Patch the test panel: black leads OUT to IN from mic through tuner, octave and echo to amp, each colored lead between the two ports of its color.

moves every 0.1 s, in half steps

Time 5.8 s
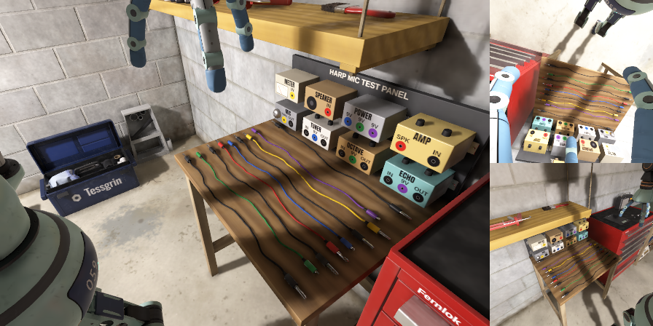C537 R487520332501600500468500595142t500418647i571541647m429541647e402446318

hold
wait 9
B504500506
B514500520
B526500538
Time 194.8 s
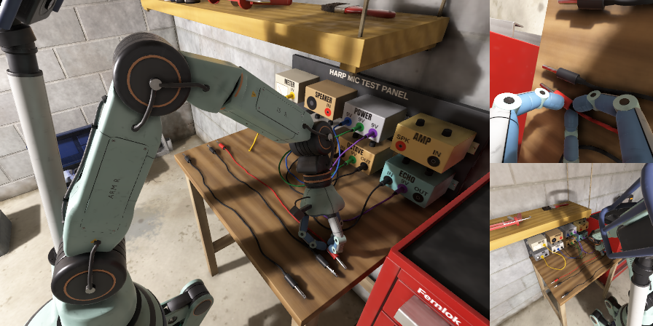C537 R541631343515586450476552582012t500481632i510505633m489506633e465530347

R500500498t500505498i495498496m506497496
R500498498i495498497
R500494500
R502482500t500502499i494497496m506497496
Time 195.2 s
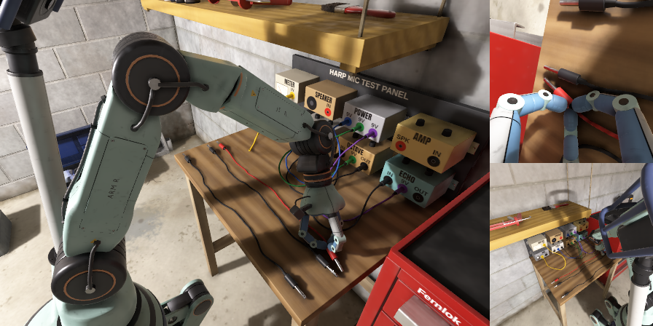C537 R541630343514586450476552582007t500485630i509504632m491504632e465530347

R502468502500496500500t500503500m507497496
R506458509498486500500t500503499i493497495m507497495
R511450516496474501500t500503499i492497495m508497495
R519448526489456502500t500503499i491497494m509496494
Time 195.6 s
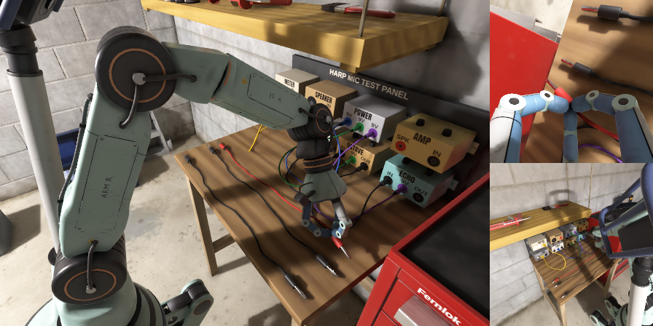C537 R543620345521584451464554576005t500487630i509504632m491504632e460527346

R524450535485440501500
R527458540479430502500i490496494
R527462540475426503500t500502500m510497493
R526466536473424505500i489497493
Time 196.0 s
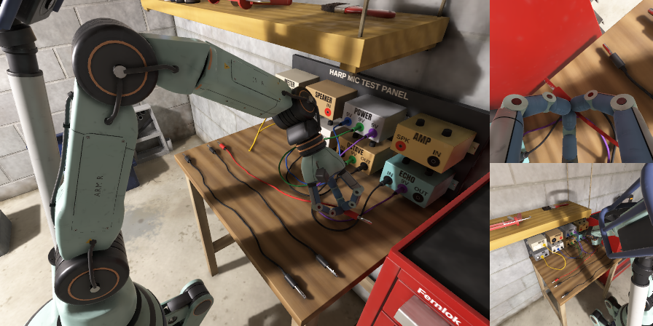C537 R550611354545577455431562537002t500490629i509502632m491502632e454524345

R521470530471424504500i489497493m511497493
R519474528467428502500
R517476526463430501500
R519476526459432500500t500502500
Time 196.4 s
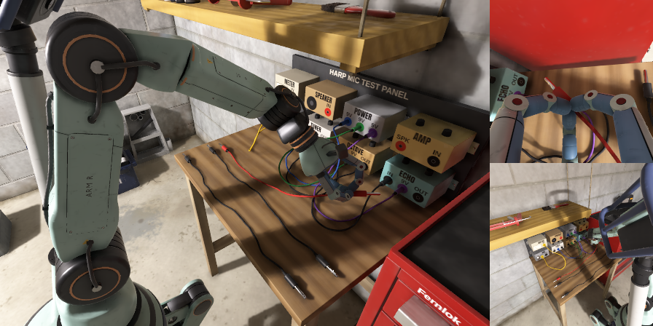C537 R555604361566567466425563479002t500491629i509502632m491502633e449522342

R521474529456434497500m512497493
R524470531454438497500i489496493
R528468536452442497500i488496493
R533470539454448495500t500502499m512496492
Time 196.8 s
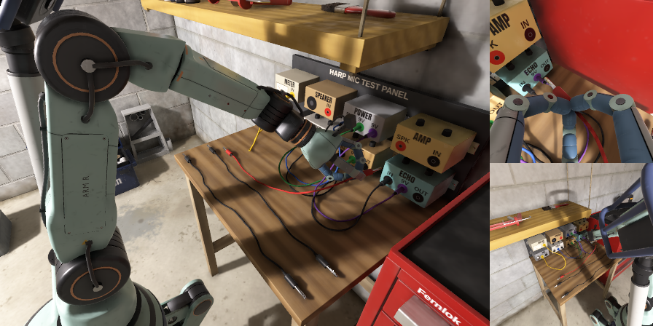C537 R561597368580556478448546428002t500491630i509502633m491502633e446521341

R537474540458458496500t500503499i488496492
R542484537468470496500
R544496535482482497500
R543504531492492498500
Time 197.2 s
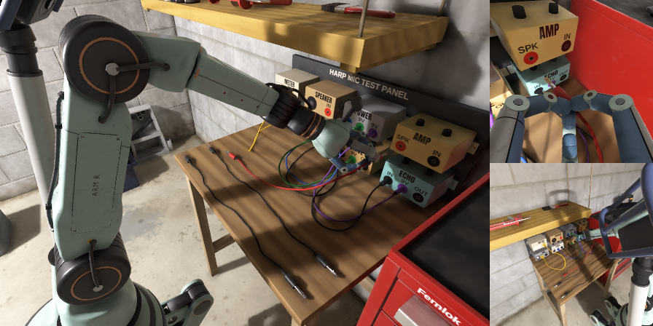C537 R570595377585550483465530411001t500491630i508502633m491502634e451523344

R540508526
R527506518
R517504509500500498500
R507502505
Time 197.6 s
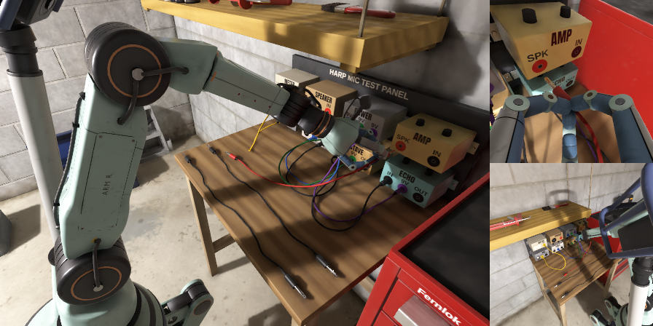C537 R575596380585549483465530411001t500491630i508502633m491502634e457526348

hold
hold
hold
R504500501503502496500
R509498504506504491500
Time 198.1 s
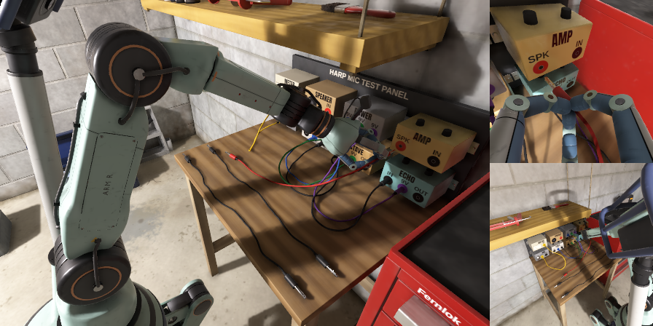C537 R576596380586548483465531412001t500491630i508502633m491502634e457527348

R513498509506504489500
R515500509506504491500
R515500509
R513500509500502498500
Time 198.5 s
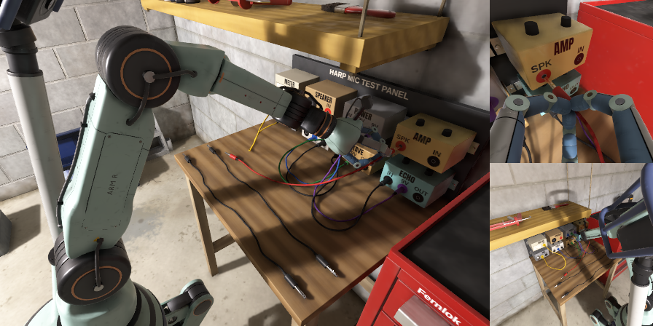C537 R579596382588544483465537414001t500491630i508502633m491502634e460528350

R513500509
R515500509
R517500509
R517500509
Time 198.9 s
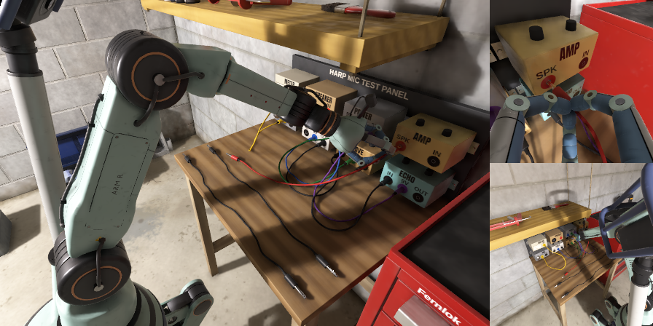C537 R582595384588543482464537414001t500492630i508502633m491502634e462530352

R518500512
R520500514
R520500514
R524502515
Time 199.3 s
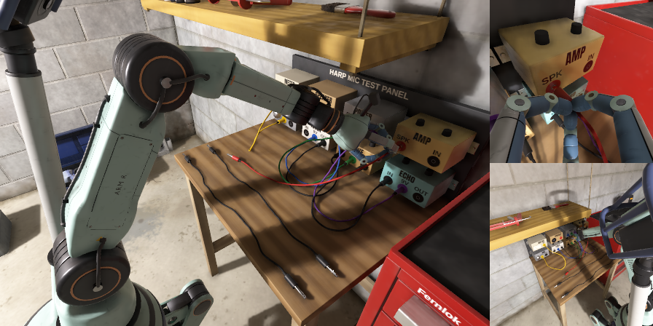C537 R584595386588543482464537414001t500493629i508504634m491504633e464532353

R524502513i488494491m513494491
R517500509
R515500507
Rm513493492
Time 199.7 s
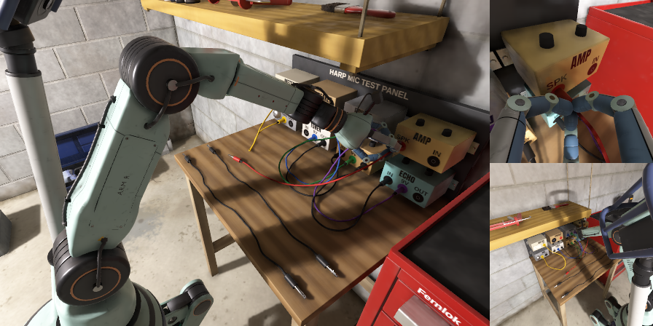C537 R586595387588543482464537414002t500493629i508505633m491505633e466533354

Ri488493492
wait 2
R508502502
R502502498
R497502495t500498500i493496494m508496494
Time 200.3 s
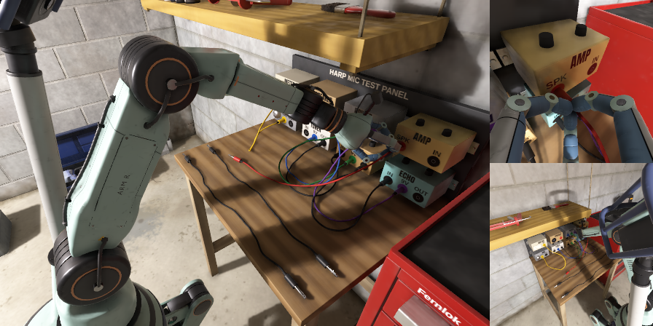C537 R586595387588543482464537414001t500493629i508503634m491503633e465532354

R493500495t500493502i501502497m499502497
R493500495t500490503i507507499m493507499
R491500494t500491503i508508500m492508500
R493498497i508506501m492508501
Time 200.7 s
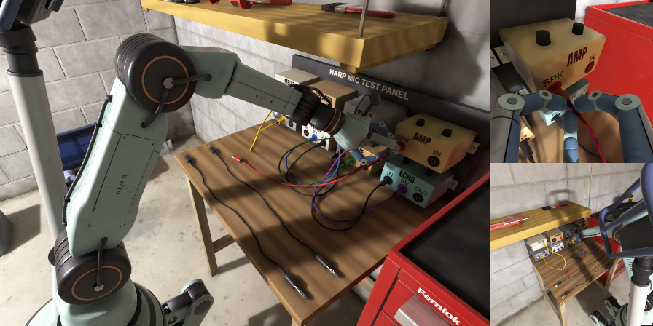C537 R584595386588543482464537414015t500483632i513507632m487507632e464531353

R492496500t500496501i506503501m494504501
R485494501t500495500i505503500m496503500
R476490499i503502500m497501500
R465484499i502501500
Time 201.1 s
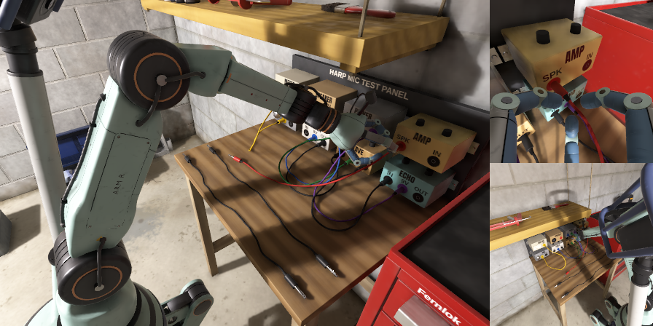C537 R581594386588543482465537414028t500478633i519511632m481512633e462530352

R457478500t500495500i504502500m496502500
R451474501502500500500t500489503i514508508m486508508
R447472502507502503500t500484511i519511514m481511514
R446478506519508508500t500481513
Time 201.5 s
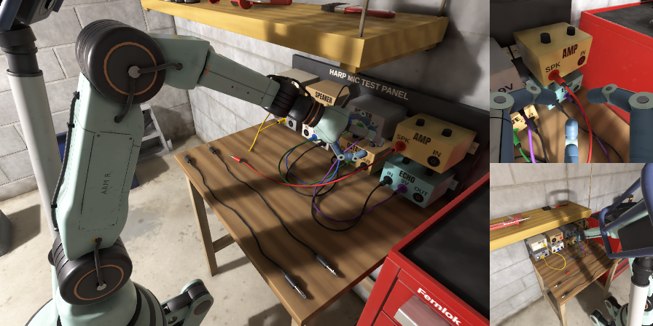C537 R571589386588544483464539415052t500468637i530518640m469518640e454525347

R444486514532516512500t500487510
R443496521549524520500
R444504528562532526500
R443508532567542531500
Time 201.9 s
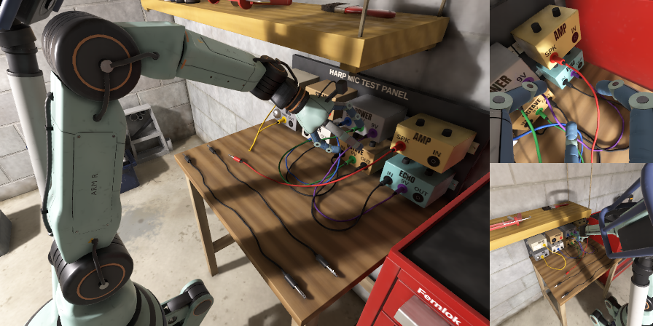C537 R558588390578561487445558441074t500455647i539523646m460523646e447522343

R443514534567548533500t500487500i496497496m504497497
R440518537565552535500t500499500m504497496
R435520538562556538500t500505498i495497494m505497494
R431526542557560542500t500504499i496498494m504498494
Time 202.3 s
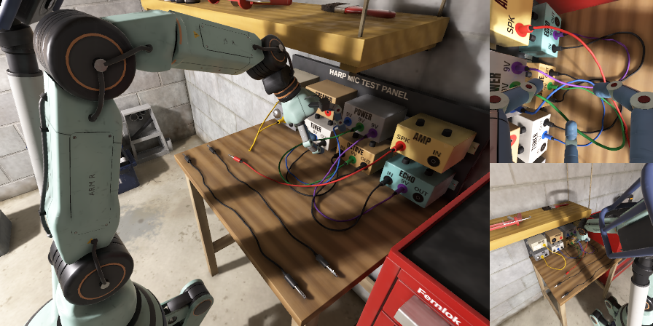C537 R543592398555583497417555498069t500452647i535520642m465520643e446521343

R428532543551562542500t500505499i496498494m504498494
R426536545544564545500t500507494i496498494m504498494
R424536544539568548500i496498494m504498494
R428536543535570552500i496498496m504498496
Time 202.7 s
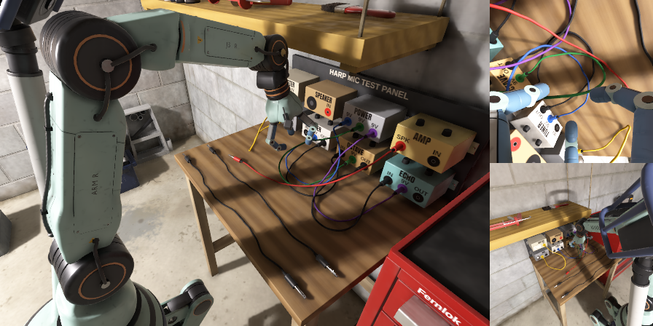C537 R526600408527596509418518554055t500461641i529517635m470517635e448522344

R435538538530570553500t500505494i496498498m504498498
R447536532522570553500t500504495i496497499m504497499
R454534528517572558500t500504495i495497500
R463532523511570561500t500503496i496497500m505497500
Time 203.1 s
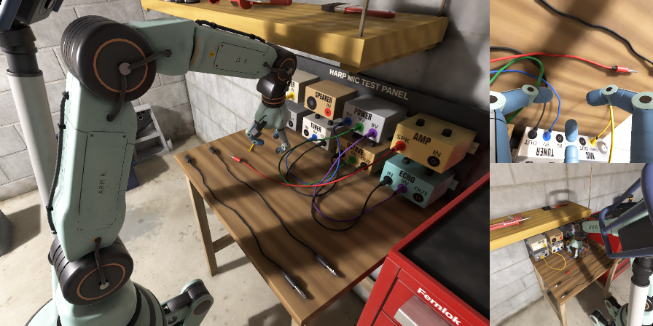C537 R512607417495597522458478588045t500466635i525514633m475514633e452524348

R468532520505568560500t500504498i496498500m505498500
R472530517500560555500t500504499i495497500m505498500
R477524514499548549500t500504500m505497500
R484516511497534536500i496497500m505497500
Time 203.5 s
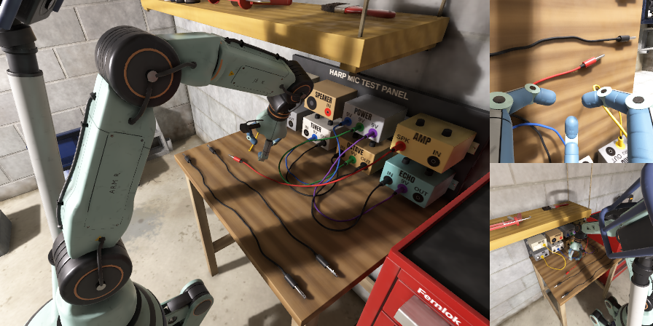C537 R505613421467589531512471595034t500470633i520511633m480512633e460529352

R489512506497522524500t500507500i495497500m505497500
R493506503m505497500
Rt500506500i495498500m505497500
R500500500500500500500t500505500i495498500m505497500
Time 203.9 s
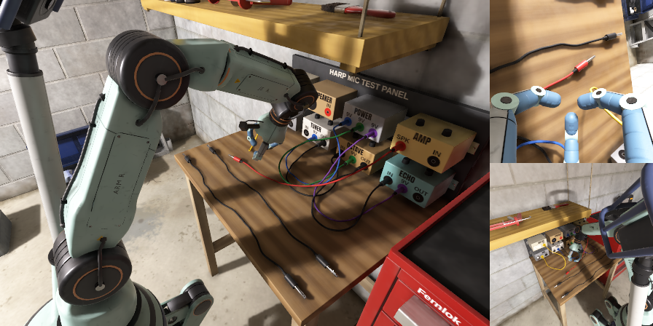C537 R503614422461586534524474593022t500477633i515508633m486508633e462530353

Rt500505500i495497500m505497500
Rt500505500i495497500m504497500
Rt500505499
Rt500505499
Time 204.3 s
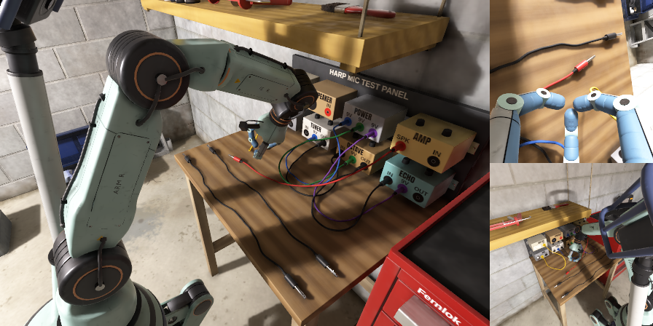C537 R503614422461586534525474593010t500483633i509505633m490505633e462530353

Rt500505499
Rt500505500
R491506504500502500500t500501500i499499499m502499499
R480514510500504500500t500502499i496498497m505498497
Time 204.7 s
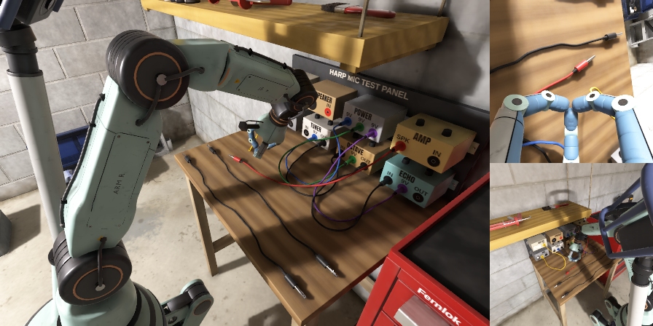C537 R503615422461586534525474593005t500488632i508505633m491505633e462530353

R464526519500506500500t500502500i501500500m500501500
R450536527500508500500t500498500i505503500m495503500
R450540527500508500500t500492501i509505501m490506501
R457538524500508500500m492505500
